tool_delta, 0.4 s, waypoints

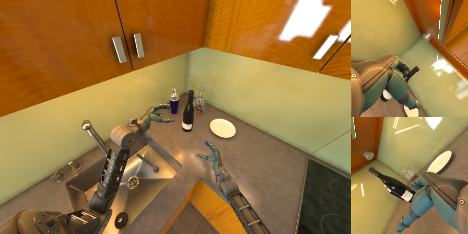R 160 620 369, -80 0 60, 60 0 80, 96, tips 15 -12 123, 21 106 124, 4 106 125, -13 107 122. L -30 378 412, 96 16 24, 24 1 -97, 80, tips 15 1 124, 24 -94 125, 6 -95 125, -10 -40 66. Base. Camera 741, 0 70 71, 100 0 0

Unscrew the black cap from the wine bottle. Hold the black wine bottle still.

R501500500500500500500t500500500 L500500500500500500501t500501500i500500500m500500500r500500500 B614488555
